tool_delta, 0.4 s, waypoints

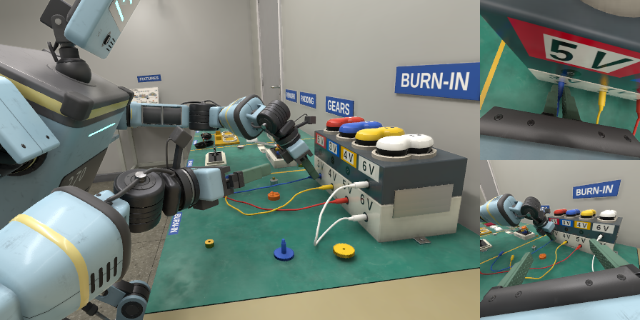R -11 178 525, 72 7 69, 69 -19 -70, 110. L 192 294 785, 53 85 6, 10 1 -99, 10. Base. Camera 333, -2 29 96, 100 8 0

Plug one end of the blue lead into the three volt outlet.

R500501500 L498501501500501500490 B500500500
